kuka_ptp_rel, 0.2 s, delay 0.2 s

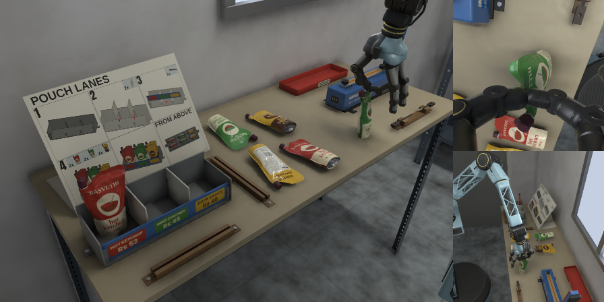R joints 14 44 -44 110 56 43 94, 523 -459 152, 14 -2 -99, -98 10 -14, 0, tips 0 -12 157, 30 95 176, 0 6 160, -30 95 176. Torso joints 580. Base. Camera 197 632 642, 52 -64 -56, -78 -63 0

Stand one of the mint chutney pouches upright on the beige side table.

PTP_REL {A1 0.16, A2 -0.11, A3 0.00, A4 0.16, A5 0.01, A6 -0.05, A7 -0.25}
